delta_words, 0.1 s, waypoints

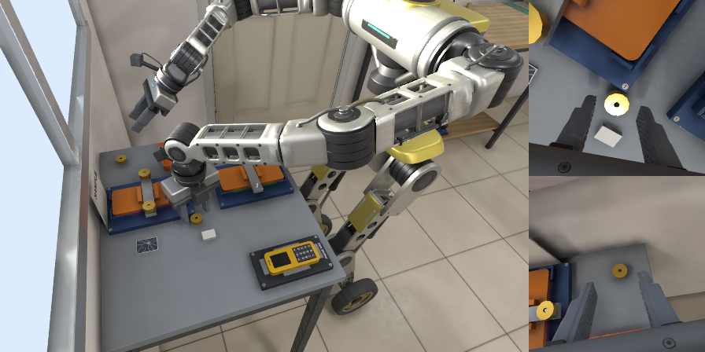R -297 525 685, -66 71 -26, -37 0 93, 45. L -124 614 469, 0 100 0, 77 0 64, 45. Base. Camera 650, 4 72 69, 100 -6 0

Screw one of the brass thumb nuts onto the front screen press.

R right 0 L left 1 down 21 tipaway 0 B500500500
